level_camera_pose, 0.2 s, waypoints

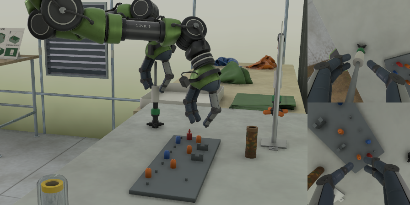R 131 301 1110, -7 99 7, -66 -10 75, 23, tips 0 -21 145, 12 19 147, -12 19 146. L 7 243 1294, -8 99 7, 73 11 -67, 38, tips 0 28 145, 12 -27 147, -12 -27 147. Base. Camera 380, 0 22 97, 100 -1 0
R533575528493599507434490575023t500500500i500500500m500500500 L502561573492599507573511433038t500500500i500500500m500500500 B500500500

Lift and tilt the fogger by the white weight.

Ri500499499 L502561573492599507573510433033t500496500i500505500m500505500
